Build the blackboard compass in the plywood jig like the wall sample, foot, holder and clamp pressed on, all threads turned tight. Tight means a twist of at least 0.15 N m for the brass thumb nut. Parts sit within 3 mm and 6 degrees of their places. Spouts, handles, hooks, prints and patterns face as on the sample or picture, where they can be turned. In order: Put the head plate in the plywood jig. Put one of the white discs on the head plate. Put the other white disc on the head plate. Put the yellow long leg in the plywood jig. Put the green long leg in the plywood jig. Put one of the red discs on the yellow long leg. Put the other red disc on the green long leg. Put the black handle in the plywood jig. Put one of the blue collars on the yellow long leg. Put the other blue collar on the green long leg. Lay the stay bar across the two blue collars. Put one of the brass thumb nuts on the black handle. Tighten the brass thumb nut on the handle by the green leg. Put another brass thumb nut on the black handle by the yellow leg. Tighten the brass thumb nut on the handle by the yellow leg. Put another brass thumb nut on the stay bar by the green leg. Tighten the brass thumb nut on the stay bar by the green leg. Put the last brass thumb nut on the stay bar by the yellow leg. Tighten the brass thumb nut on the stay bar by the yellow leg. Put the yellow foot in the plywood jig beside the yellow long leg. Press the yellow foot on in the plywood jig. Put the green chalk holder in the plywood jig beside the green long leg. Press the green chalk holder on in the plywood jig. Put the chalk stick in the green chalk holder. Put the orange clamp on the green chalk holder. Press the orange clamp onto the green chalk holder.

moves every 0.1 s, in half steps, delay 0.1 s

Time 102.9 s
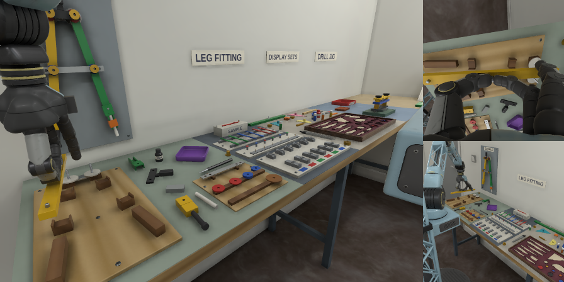C519 R417549350497600507456492590000t500485657i530595676m500509660r470594676e512414326

R500534503504504499500
R500524500
R500518500
R500516500
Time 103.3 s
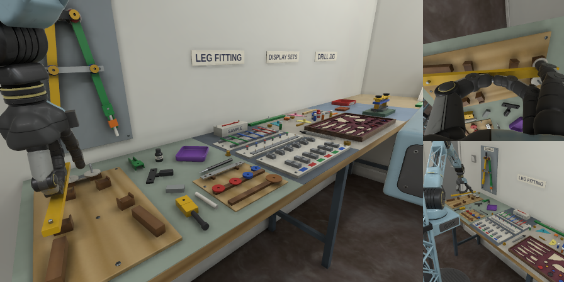C519 R417556350499600510459491591000t500485657i530595676m500509660r470594676e509418324

R500522500
R501528501
R501528501
R500520500
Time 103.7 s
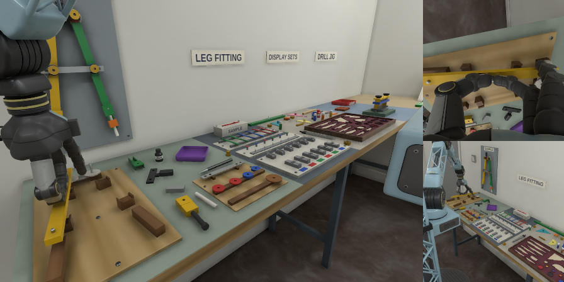C519 R417561350498600510459490591000t500485657i530595676m500509660r470594676e507420324

R500510500
hold
hold
Rt500504498m500493496
R500498500t500501499m500498499
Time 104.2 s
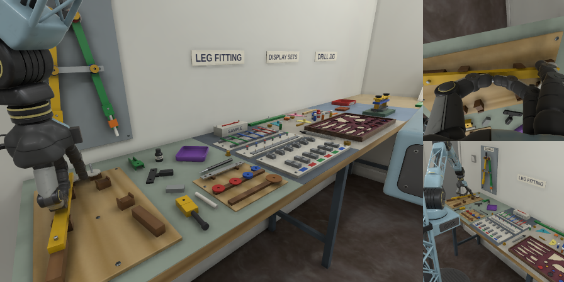C519 R417564350498600510459490591000t500485657i530595676m500509660r470594676e506422324

R500496500t500499500m500501500
R500494500
R500488500t500499500
R500480500t500499500m500500499
R500462500t500497500i500502499m500503500r500502499
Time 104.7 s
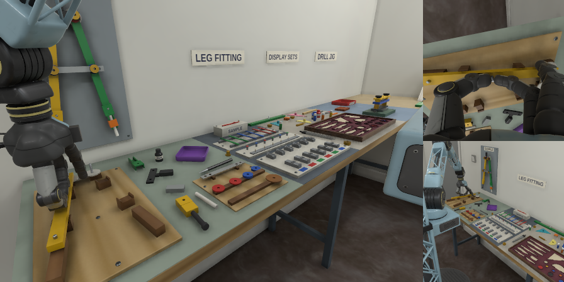C519 R417562350498600510459490591004t500484658i530595676m500511660r470594676e507421324

R504448504t500494500i500511494m500508500r500511495
R523446525500494500500t500496500i500517491r500516491
R545454552500486500500t500498500i500517490r500520488
R565472580500480500500i500515490r500518488
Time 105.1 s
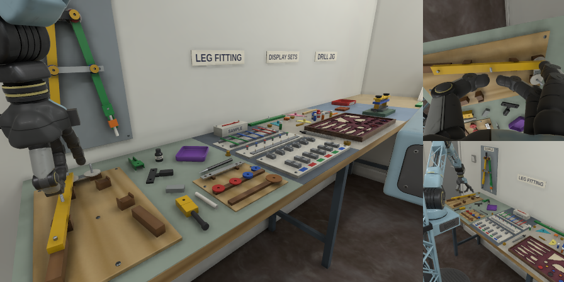C519 R419554352498599510458490590014t500479658i530604671m500516660r470604671e510415325

R579488597500476497500i500513491r500513491
R586500604500474497500i500510493r500507494
R589500606500472497500r500503497
R591498608501472499500i500502498r500502498
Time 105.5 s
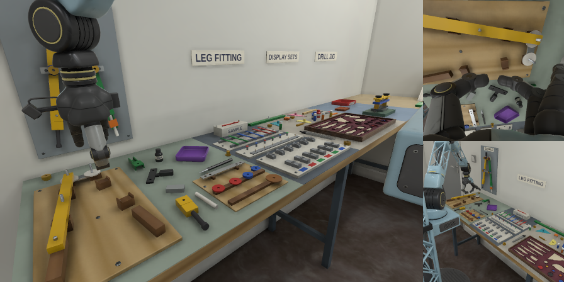C519 R433550370497599510443490582016t500479657i530623659m500518660r470622659e519406337

R589498606501472499500
R589500606501472499500i500502498
R589500606499474499500i500504497
R588500608499474499500
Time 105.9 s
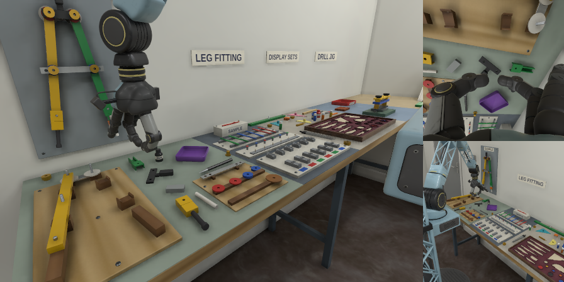C519 R452550391496599510428490568016t500479658i530622660m500518660r470624657e530400351

R588500608500472497500i500502498
R588500605501472499500
R588498605501474499500
R589498606501474499500
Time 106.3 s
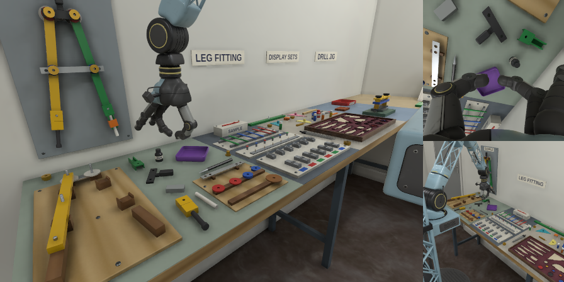C519 R470550413495600508415491553016t500479658i530625657m500518660r470624657e541397366

R588500608501472499500
R589500606501472499500
R589500606501474499500
R589500606500474500500
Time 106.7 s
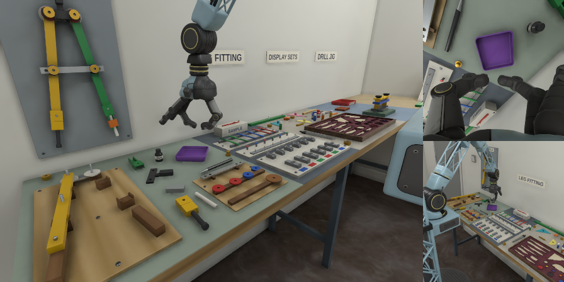C519 R488550435494599508407491535016t500479658i530625657m500518660r470624657e553396380

R589500606500472500500
R591500608501472499500
R589500606501472499500
R588500605501474499500
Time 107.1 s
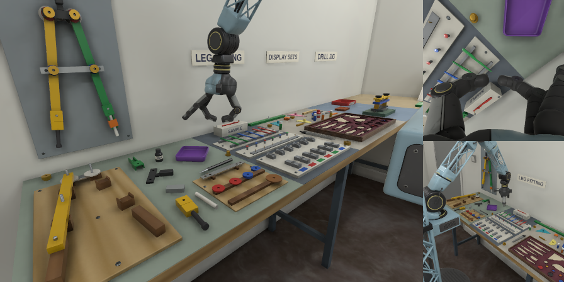C519 R509550459493600507401492513016t500479658i530625657m500518660r470624657e571399397

R588500608503474500500
R588500605503472500500
R588500605501472501500
R589500606500472500500
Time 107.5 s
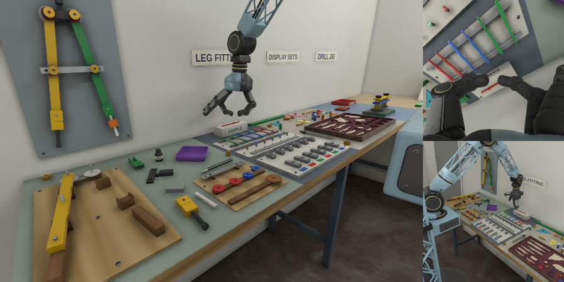C519 R525550478492599506400492495016t500479658i530625657m500518660r470624657e581403406

R589500606501474499500
R588500605503474500500
R589500603503474500500
R590500605503472500500
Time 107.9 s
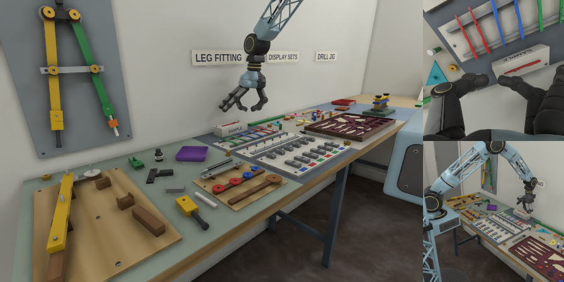C519 R543550500491599505403493476016t500479658i530625657m500518660r470624657e596411417

R588500605503472500500
R588500605503472500500
R588502602503474500500
R578510592503478500500
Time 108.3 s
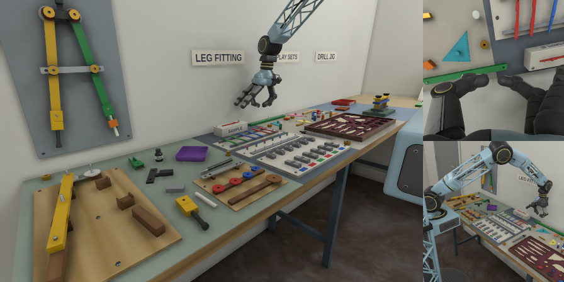C519 R564550524490599503411493454016t500479658i530625657m500518660r470624657e611426430

R563518578503480500500
R543530559503486500500
R529538539503490500500
R514536520
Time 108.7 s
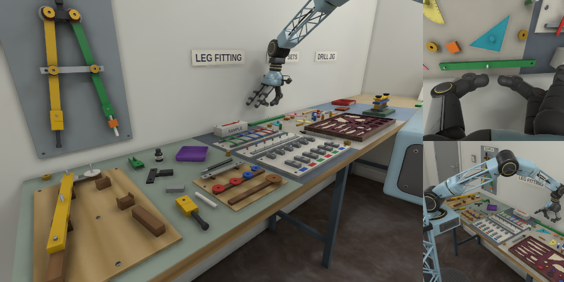C519 R575554538489599503418493444016t500479658i530625657m500518660r470624657e615437436

R506524508
R501510501
hold
R499500499500500500500
